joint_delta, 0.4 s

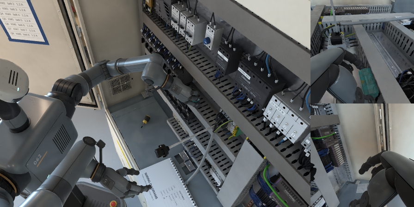R joints 122 51 -99 138 -132 87 -3, 453 0 1156, 59 50 -64, 73 -66 17, 40, tips 16 8 123, 27 85 125, 6 44 75, -13 41 67. L joints -4 65 27 117 -126 60 137, 553 422 1170, 54 60 -60, -76 65 -4, 34, tips 16 -11 123, 27 -80 125, 6 -44 72, -13 -40 63. Torso joints 716. Camera 615 -295 1974, -20 61 -77, 95 30 -2

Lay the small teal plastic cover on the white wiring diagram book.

R500500500500500500500501t500500500i500500500m500500500r500500500 L500501504503502505502485t503486499i499513498m500500495r500499495
